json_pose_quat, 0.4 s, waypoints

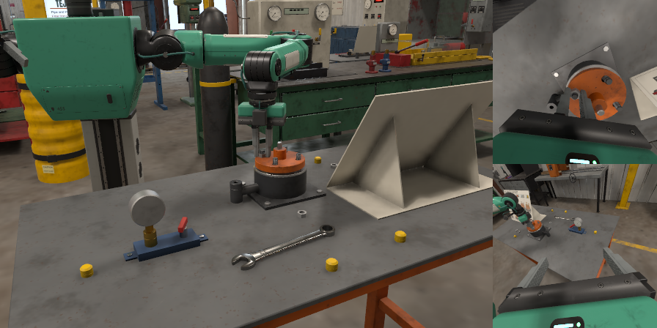R 444 -81 336, 47 70 -53, 82 -58 -4, 110. L 433 498 103, 2 0 -100, 30 95 0, 18. Base. Camera 1394 374 426, -94 8 -35, 9 100 -2
{"right": {"position": [0.444, -0.081, 0.336], "rotation": [0.239, -0.781, -0.393, -0.422], "gripper": 0.110}, "left": {"position": [0.433, 0.498, 0.103], "rotation": [0.008, 0.152, 0.988, 0.000], "gripper": 0.018}, "base": [0.000, 0.000, 0.000]}

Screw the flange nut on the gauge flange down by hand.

{"right": {"position": [0.445, -0.082, 0.336], "rotation": [0.239, -0.782, -0.393, -0.421]}, "left": {"position": [0.432, 0.498, 0.102], "rotation": [0.007, 0.157, 0.988, -0.001], "gripper": 0.033}}
